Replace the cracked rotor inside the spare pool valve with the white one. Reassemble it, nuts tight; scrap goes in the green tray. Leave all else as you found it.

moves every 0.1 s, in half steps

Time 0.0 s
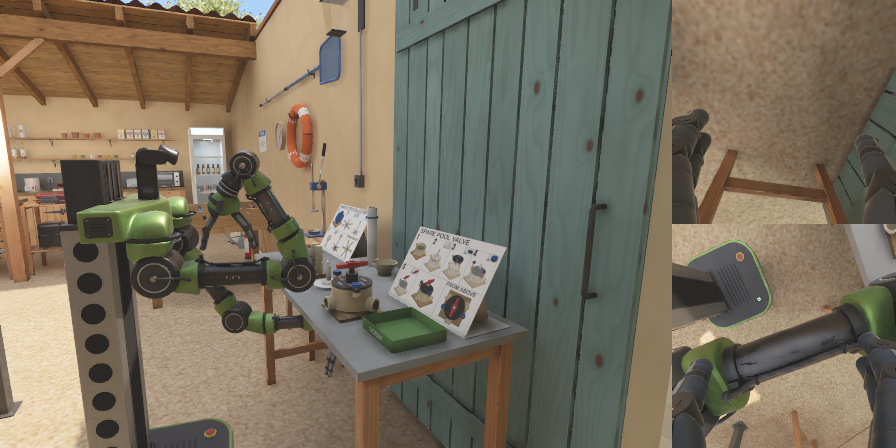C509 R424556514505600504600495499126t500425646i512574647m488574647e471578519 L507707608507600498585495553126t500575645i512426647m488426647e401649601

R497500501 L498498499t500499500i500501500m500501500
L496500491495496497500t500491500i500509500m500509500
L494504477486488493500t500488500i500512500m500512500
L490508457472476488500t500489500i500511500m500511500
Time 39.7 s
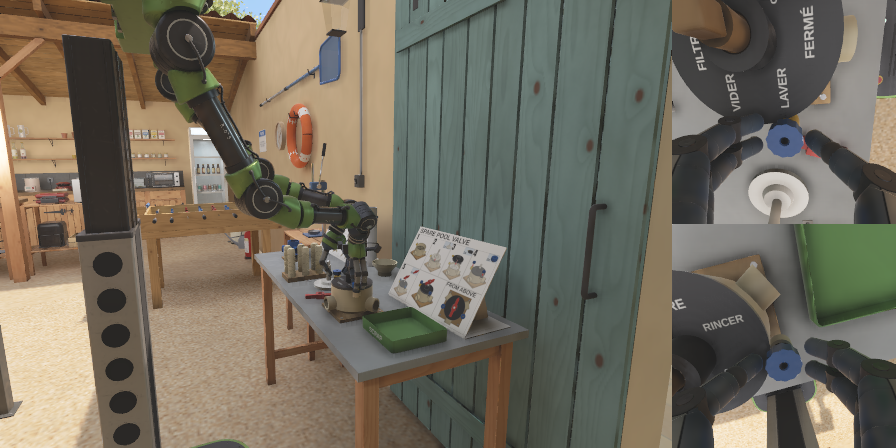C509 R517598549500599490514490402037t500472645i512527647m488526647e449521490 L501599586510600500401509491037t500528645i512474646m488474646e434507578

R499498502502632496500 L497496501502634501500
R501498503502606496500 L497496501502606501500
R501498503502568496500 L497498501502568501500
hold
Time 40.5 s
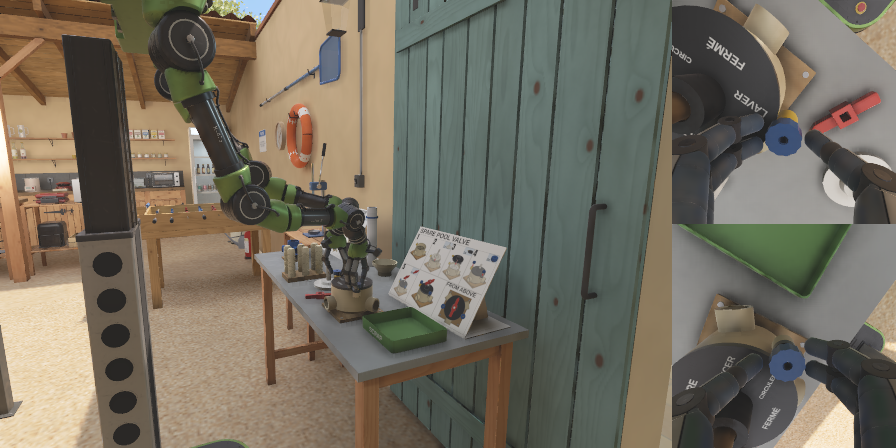C509 R518598549495600492446491416037t500472645i512527647m488526647e442524488 L501598586506600494419508558037t500528645i512474646m488474646e431509574

hold
Rt500503500i500497500m500497500 Lt500497500i500503500m500503500
Rt500505500i500495500m500495500 Lt500495500i500505500m500504500
Rm500495500 Lm500505500
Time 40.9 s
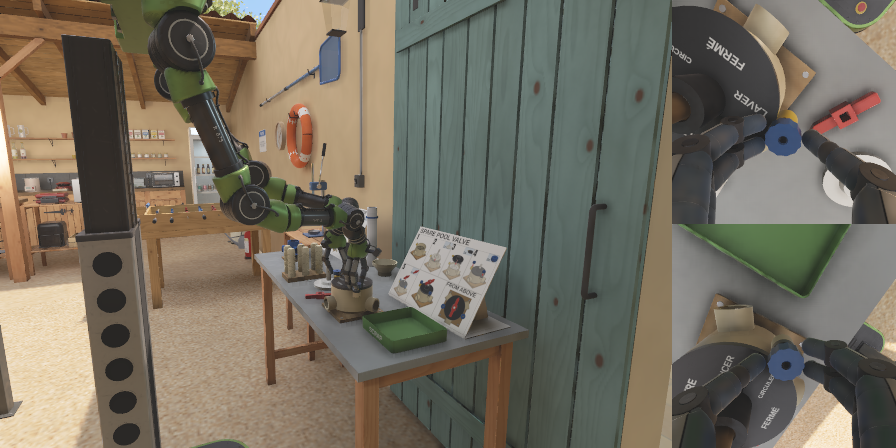C509 R518598549495600492446491416031t500475645i512523647m488523647e442524488 L501598586506600494419508558031t500524645i512477646m488477646e431509574

Rt500505500i500495500m500495500 Lt500495500i500505500m500504500
Rt500505500i500495500m500495500 Lt500495500i500505500m500504500
Rt500505500i500495500m500495500 Lt500501500m500504500
Rt500499500i500495500m500500499 Lt500501500i500501500m500504500
Rt500507498i500495499m500494498 Li500499500m500505500
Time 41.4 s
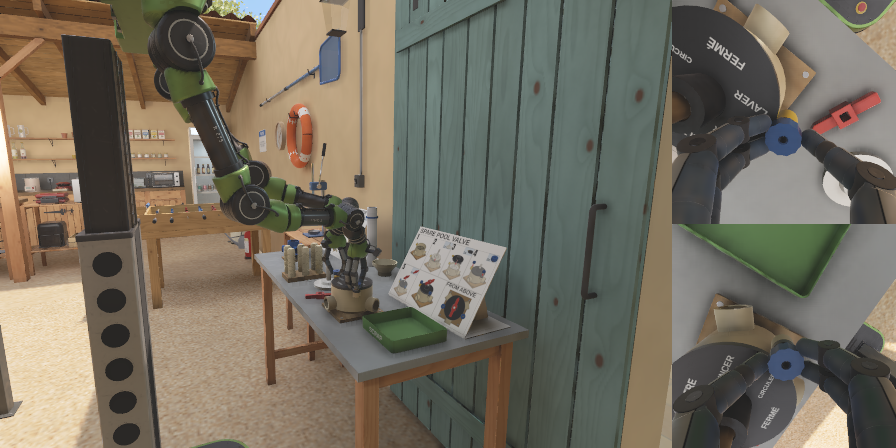C509 R518598549495600492446491416025t500478646i512519647m488520647e442524488 L501598586506600494419508558026t500523646i512480647m488482647e431509574

R498500499500498500500t500515494i500490496m500488496 L498498499501498498500t500496499i500502499m500501499
R496498500500478500500t500517493i500489495m500487495 L496498500501478498500t500488496i500509497m500506497
R494498499500452500500t500514494i500490496m500488496 L494496499502452496500t500486495i500510497m500508497
R492498499500412500500t500514495i500489496 L494496498501414498500t500486495i500510497m500510497
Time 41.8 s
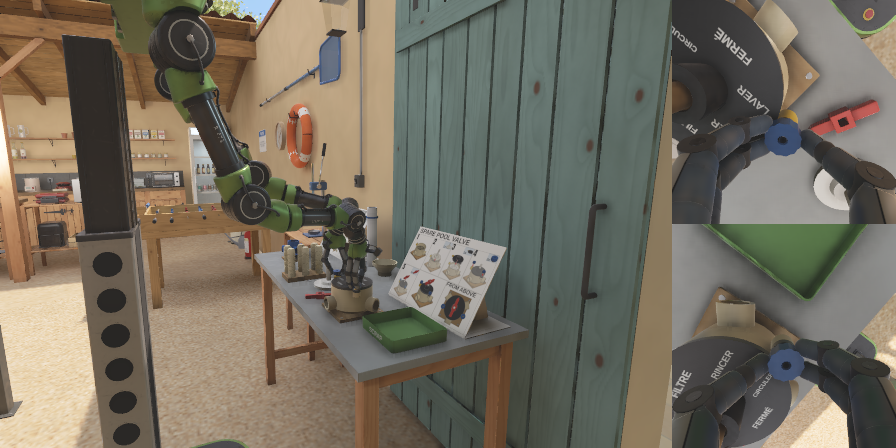C509 R518598549497600491460491409021t500480645i512518646m488519646e443524488 L501598586508600496411509544022t500521645i512482646m488482646e431509574

R492498499502380501500t500517494i500488496m500487496 L497494497501380498500t500485494i500512496m500511496
R492496499502358501500t500519492i500486495m500486495 L497494497500358500500t500483493i500513495m500513495
R492496499502348501500t500521491i500485494m500485494 L497494497500348500500t500481492i500514495m500514495
R492496499501344503500 L499494497499346502500t500480492i500515495m500515495
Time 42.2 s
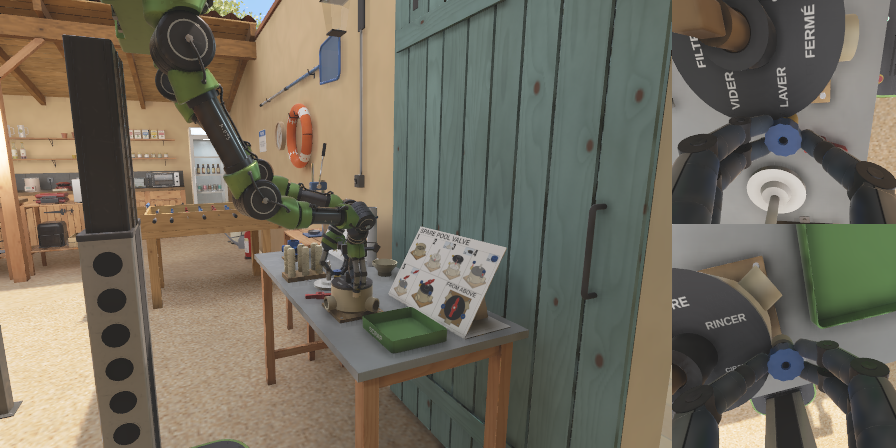C509 R517598549505599491537490408021t500480645i512518646m488518646e449521490 L501598586509599504406510467021t500521645i512482646m488483646e433508578

R493496497501342503500m500485495 L499494497498346499500
R494496498500344504500 L501494498498346499500
R495496496500344504500 L501494498498344499500
R495496496498344504500 L503494499498344499500
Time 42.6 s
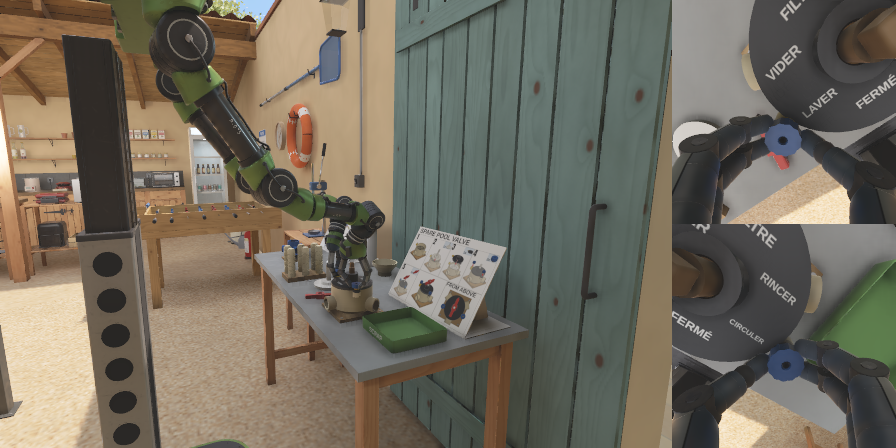C509 R517598549510600498595490472021t500480644i512518646m488518646e459514497 L501598586502599510466510406021t500521645i512482646m488483646e426513580

R496496494498344504500 L503494499498344499500
R498496495499346502500 L503496499499344497500
R498496495499346502500 L502496501499344497500
R500496496497346501500 L502494501500344496500
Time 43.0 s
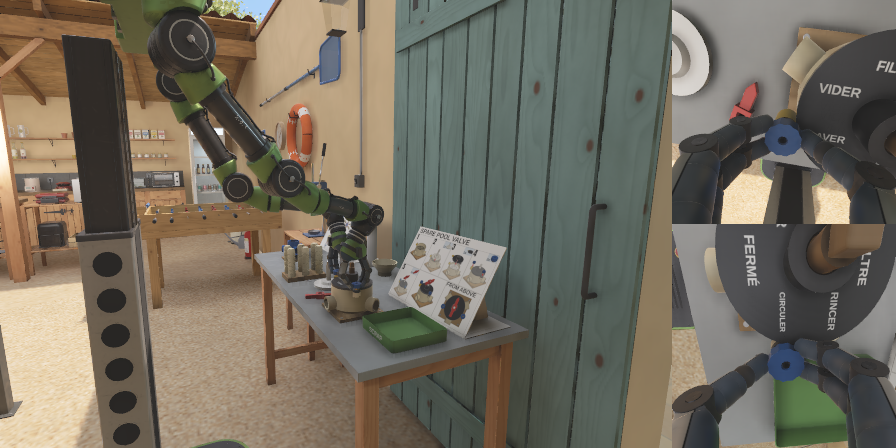C509 R517598548508600506582490557021t500480644i512518646m488518646e463509505 L501598585493599508552510415021t500521645i512482646m488483646e415519579

R500496496497348501500 L501494503502346496500
R500496496497366501500 L501494503502366496500
R499496497498394499500 L501496503502394496500
R499496497498432499500 L502496501502434496500
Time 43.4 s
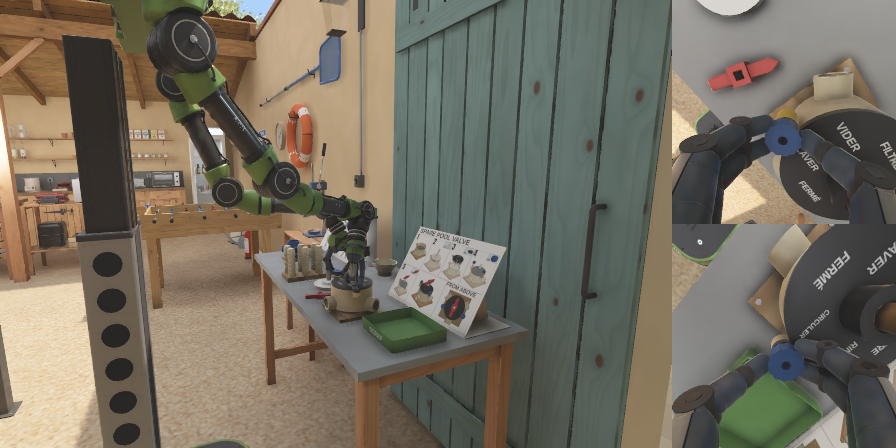C509 R517598548501600509523491597021t500480644i512518646m488518646e459510506 L501598586490599501595510472021t500521645i512482646m488483646e407523576

L502494501502466496500
hold
hold
hold
hold
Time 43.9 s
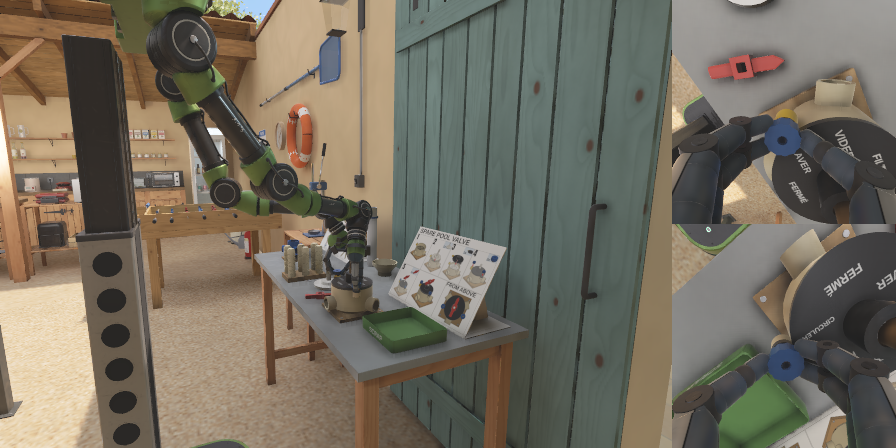C509 R517598548501600509514491599021t500480644i512518646m488518646e458511506 L501598586490600501598509481021t500520645i512482646m488483647e405524575

Rt500511496i500491497m500491497 L499496502t500489497i500509497m500509497
R498496499500504500500t500501500i500499500m500499500 L499496502501506498500t500499500i500501500m500501500
R498496499500524500500t500499500i500501500m500501500 L499496502501526498500t500501500i500499500m500499500
R496496498500552500500t500498500i500503500m500503500 L498496499502554501500t500502500i500498500m500498500
R496498500500590500500t500497500i500504500m500503500 L498498499502592501500t500503500i500497500m500497500
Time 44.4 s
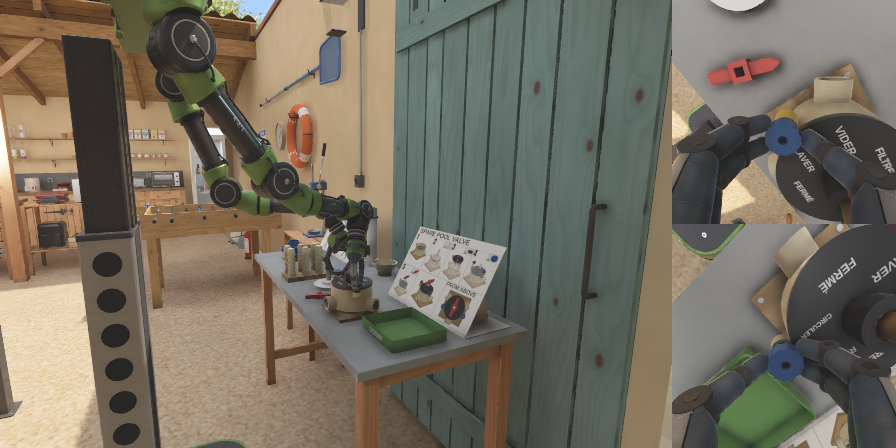C509 R517598548502600509525491596025t500478645i512520646m488521647e459510507 L501598586491600502595509470025t500523645i512480647m488481647e406524576

R496498500500622500500t500495500i500506500m500506500 L497498497500624500500t500505500i500493500m500492500
R496498500500642500500t500494500i500506500m500505500 L497498497498644499500t500506500i500494500m500492500
R496498498500652500500t500496500i500504500 L497498497498652499500t500504500m500495500
R494498498499654502500t500499500 L497496497498654499500t500501500
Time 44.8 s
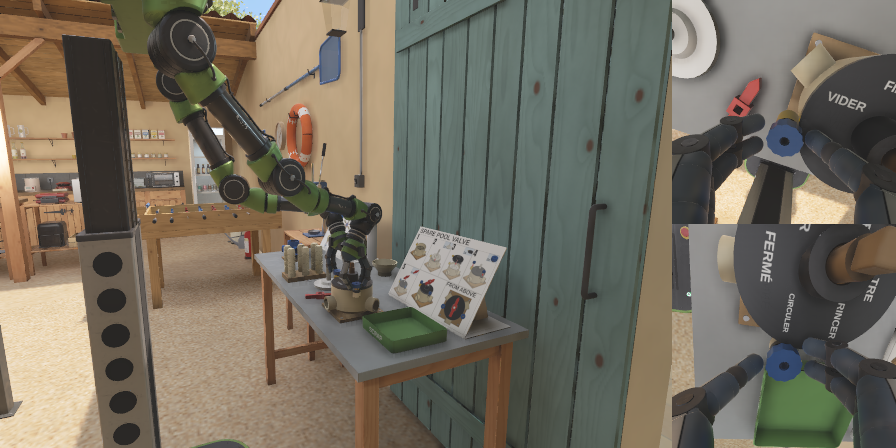C509 R517598549508600505584490553037t500472645i512526646m488526647e463508506 L501598586495599509548511413038t500529645i512474647m488473647e413520578

R494498498499656502500 L497496497497654501500t500499500
R496496500501656503500 L494496498497654501500
R496498500502656501500 L494496498497656501500
R497498501502654501500 L494496499499656502500
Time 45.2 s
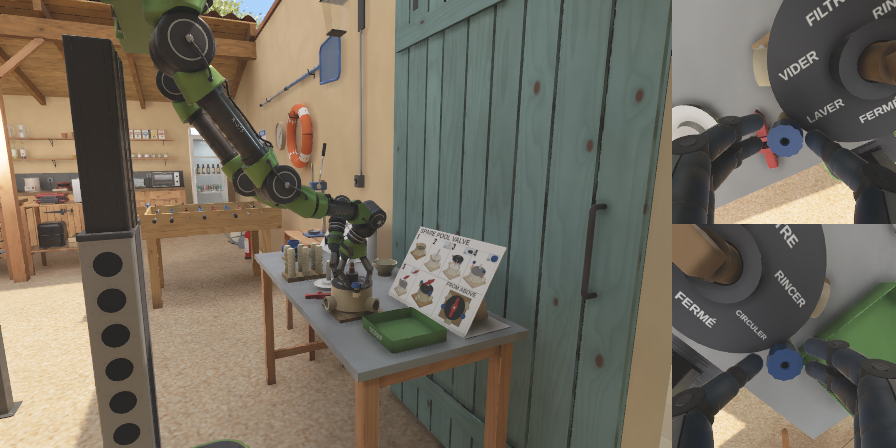C509 R517598549509600496594490467037t500472645i512526646m488526647e460513499 L501598586504599510463511408037t500528645i512474647m488473647e424514580

R497498501502654501500 L494496499498656504500
R497498501503654499500 L494496499500654504500
R497498501503656499500 L493498501501654503500
R500498500501656498500 L493498501501654503500
